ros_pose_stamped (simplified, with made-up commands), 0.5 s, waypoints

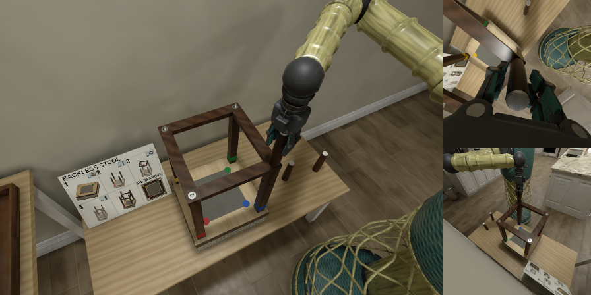R 544 -255 616, 1 0 -100, -79 62 0, 45. Base. Camera 688 198 1181, 4 -59 -80, -100 -8 1
pose: {position: {x: 0.5436, y: -0.2548, z: 0.6157}, orientation: {x: -0.438, y: 0.899, z: 0.001, w: 0.003}}
gripper: {position: 0.0449}
base: {forward: 0.0000, left: 0.0000, turn_left: 0.000}

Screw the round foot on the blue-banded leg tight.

pose: {position: {x: 0.5438, y: -0.2552, z: 0.6152}, orientation: {x: -0.210, y: 0.978, z: 0.000, w: 0.003}}
gripper: {position: 0.0232}
base: {forward: -0.0003, left: 0.0000, turn_left: 0.000}
